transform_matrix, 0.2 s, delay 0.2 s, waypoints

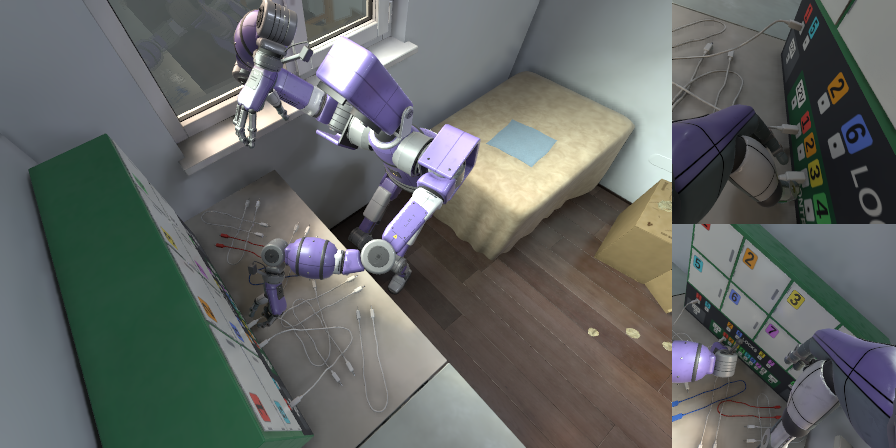R 391 -154 489, 0 0 -100, 100 0 0, 96, tips 15 -12 123, 21 106 124, 4 106 125, -13 107 122. L 711 -12 59, 72 -32 -61, -9 -93 37, 12, tips 15 -28 124, 15 -66 125, 6 -43 74, -10 -40 66. Base. Camera 717 407 1006, -36 -41 -84, -66 75 -7
right matrix: 0.001 1.000 0.001 0.391 1.000 -0.001 0.000 -0.154 0.000 0.001 -1.000 0.489; gripper: 0.096; thumb: 0.015 -0.012 0.123; index: 0.021 0.106 0.124; middle: 0.004 0.106 0.125; ring: -0.013 0.107 0.122
left matrix: 0.684 -0.094 0.723 0.711 0.206 -0.926 -0.316 -0.012 0.699 0.365 -0.614 0.059; gripper: 0.012; thumb: 0.015 -0.028 0.124; index: 0.015 -0.066 0.125; middle: 0.006 -0.043 0.074; ring: -0.010 -0.040 0.066
base: 0.000 0.000 0.000

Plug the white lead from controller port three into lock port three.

left matrix: 0.705 -0.327 0.629 0.687 -0.002 -0.888 -0.459 0.000 0.709 0.323 -0.627 0.074; gripper: 0.013; index: 0.015 -0.067 0.125
